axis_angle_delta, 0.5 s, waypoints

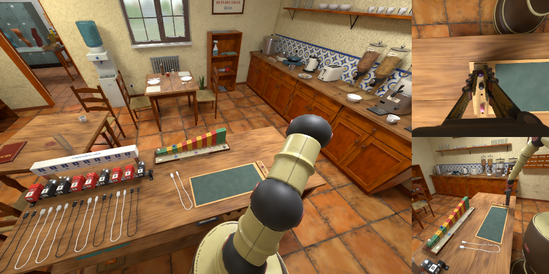R 180 -550 56, 0 0 -100, 38 92 0, 14. Base. Camera 39 133 947, 58 -44 -68, -61 -79 0

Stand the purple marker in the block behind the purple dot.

position: 1.5 0.6 5.7; rotation: -0.03 -0.84 0.53 0.3; gripper: 0.0
base: 0.0 0.0 0.0
